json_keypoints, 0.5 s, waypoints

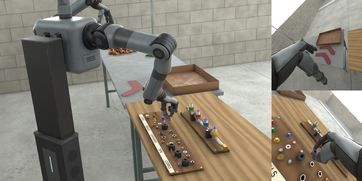R 373 -356 88, 1 -1 -100, 92 -40 2, 4, tips 16 32 123, 25 61 125, 6 44 66, -13 41 58. L 560 230 530, 0 0 -100, -100 0 0, 96, tips 17 13 122, 29 -106 123, 6 -107 125, -18 -107 121. Base. Camera -1036 -1279 841, 73 59 -34, 61 -79 -7
{"right": {"points": [370.8, -354.7, 207.6, 361.3, -351.2, 87.4, 383.7, -361.0, 87.9], "thumb": [16.4, 31.6, 123.1], "index": [24.8, 61.2, 124.6], "middle": [5.6, 43.8, 65.8], "ring": [-13.4, 41.3, 57.6]}, "left": {"points": [560.0, 230.3, 650.3, 502.1, 230.2, 530.3, 618.1, 230.3, 530.3], "thumb": [17.0, 12.7, 122.0], "index": [29.1, -106.0, 123.5], "middle": [5.6, -106.9, 124.6], "ring": [-18.0, -107.0, 121.0]}, "base": [0.0, 0.0, 0.000]}

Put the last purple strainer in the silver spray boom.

{"right": {"points": [496.5, -369.4, 240.7, 493.4, -366.8, 120.3, 511.7, -374.7, 121.4], "thumb": [17.8, 38.6, 121.3], "index": [23.8, 54.5, 122.6], "middle": [5.6, 44.8, 63.8], "ring": [-13.3, 41.5, 57.0]}, "left": {"points": [560.4, 230.1, 650.4, 502.4, 230.1, 530.4, 618.4, 230.1, 530.3]}, "base": [-0.1, 0.0, 0.000]}
